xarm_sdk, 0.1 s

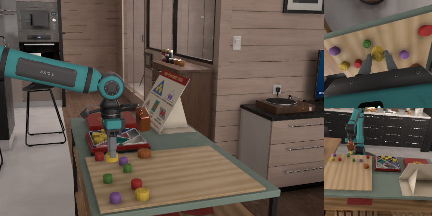R 621 69 99, 0 -1 -100, -20 98 0, 35. Camera 666 -1063 512, 10 97 -23, 99 -10 1
arm.set_servo_cartesian([620.5, 68.7, 99.3, -179.7, -0.2, -168.3])
arm.set_gripper_position(274)

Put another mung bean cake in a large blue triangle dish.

arm.set_servo_cartesian([619.2, 154.7, 99.0, -180.1, -0.1, -168.3])
arm.set_gripper_position(261)
